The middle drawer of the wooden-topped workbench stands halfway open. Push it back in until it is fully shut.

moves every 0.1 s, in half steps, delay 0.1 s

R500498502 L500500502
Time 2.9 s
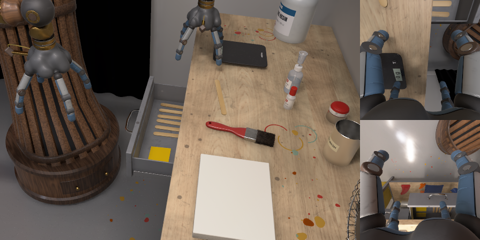C542 R418686467500600500578500563195t500390679i609500679m500609679r391500679e315622480 L534694565500600500422500437196t500610679i610500679m500390679r390500679e430628560

R502506511498498498500
R506516521497494495500
R513532541494488489500
R519548562491480484500 L499498504
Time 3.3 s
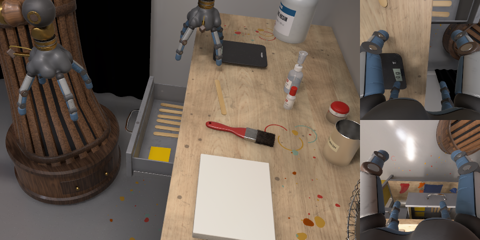C542 R419689470503600499576499565195t500390679i609500679m500609679r391500679e314623481 L534694565500600500422500437196t500610679i610500679m500390679r390500679e430628560

R523558575488474479500
R525558576488474477500
R527556574488474475500
R527556572488474475500
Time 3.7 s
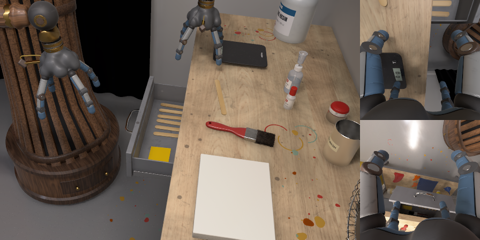C542 R425701485519598492562495578195t500390679i609500679m500609679r391500679e309627488 L534694565500600500422500437196t500610679i610500679m500390679r390500679e430628560

R528556570488474477500
R530558569488474477500
R536558570490472478500e502514521
R540558572490472478500
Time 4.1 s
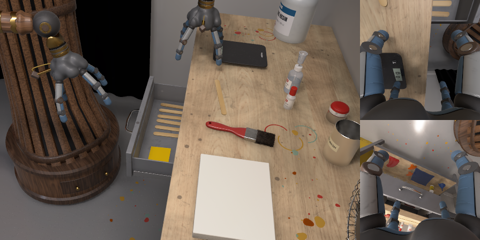C542 R433714500537592489544494590195t500390679i609500679m500609679r391500679e306629492 L534694565500600500422500437196t500610679i610500679m500390679r390500679e431628560

R542560573488474477500
R544564571488476477500
R547566567489478480500e529530540
R549568564493480482500e536534549
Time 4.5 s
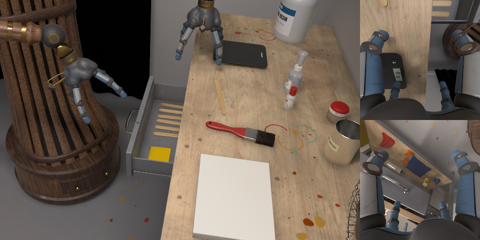C542 R443727515553584490525497597195t500390679i609500679m500609679r391500679e310633498 L534694565500600500422500437196t500610679i610500679m500390679r390500679e430628560

R549572552493484484500
R549578533494488487500
R538570515496490491500
R522552500497494493500
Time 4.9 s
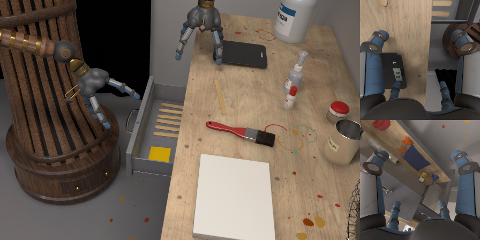C542 R455743525562578493513499599195t500390679i609500679m500609679r391500679e319640509 L534694565500600500422500437196t500610679i610500679m500390679r390500679e430628560

R509528494
R501510494
hold
hold
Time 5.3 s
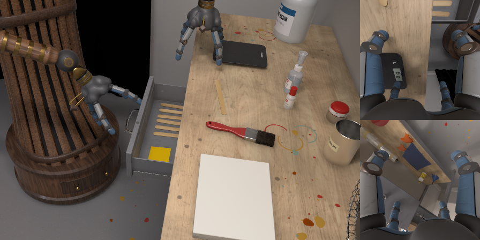C542 R457749524564576493511500599195t500390679i609500679m500609679r391500679e323642512 L535694565500600500422500437196t500610679i610500679m500390679r390500679e430628560

R500498500
R513498498
R525500498
R537500499
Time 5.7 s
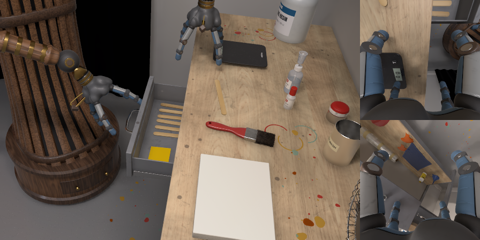C542 R459749523564577493511500599195t500390679i609500679m500609679r391500679e324642512 L534694565500600500422500437196t500610679i610500679m500390679r390500679e431628560

R548498495e544508516
R558500494500500502500r496500499e552510526
R564500495e557510531
R564500497r494499498e560508527
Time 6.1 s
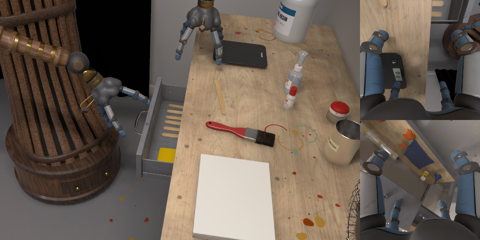C542 R469749522565576493511500599195t500390679i609500679m500609679r394501680e332644516 L534694565500600500422500437196t500610679i610500679m500390679r390500679e430628560

R558500496r493499498
R550500495r493500497
R547498496
R551496497r494500497
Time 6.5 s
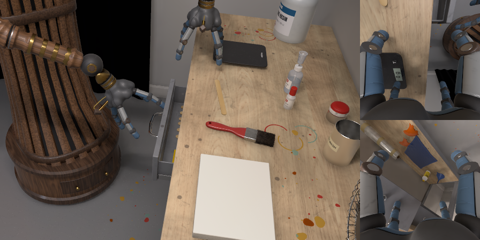C542 R481749521565576493511500599195t500390679i609500679m500609679r392500680e343645520 L535694565500600500422500437196t500610679i610500679m500390679r390500679e431628560

R554496496e566488496
R554498496r493500498e569484492
R554498496r492500498
R558496494r493500498
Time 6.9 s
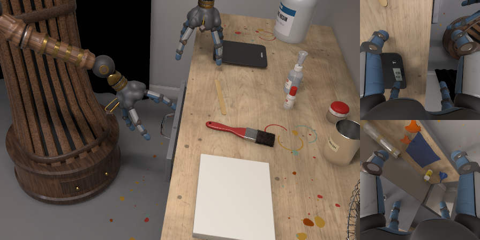C542 R492749520565576493511500599195t500390679i609500679m500609679r391500679e355643519 L534694565500600500422500437196t500610679i610500679m500390679r390500679e430628560

R564496493r493500497
R564496493
R558494494r493500497
R549494497
